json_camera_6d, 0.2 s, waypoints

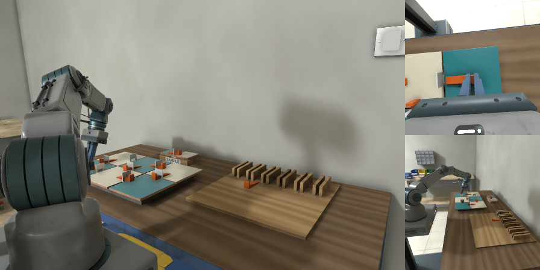R -446 99 1079, -19 98 -12, -80 -8 59, 7. Base. Camera 1202, -2 -98 -21
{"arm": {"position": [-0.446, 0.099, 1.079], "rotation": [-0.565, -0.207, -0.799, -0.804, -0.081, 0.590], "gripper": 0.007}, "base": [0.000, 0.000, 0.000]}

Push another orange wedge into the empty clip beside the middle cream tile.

{"arm": {"position": [-0.441, 0.103, 1.073], "rotation": [-0.570, -0.209, -0.794, -0.803, -0.063, 0.593], "gripper": 0.000}, "base": [0.000, 0.000, 0.000]}
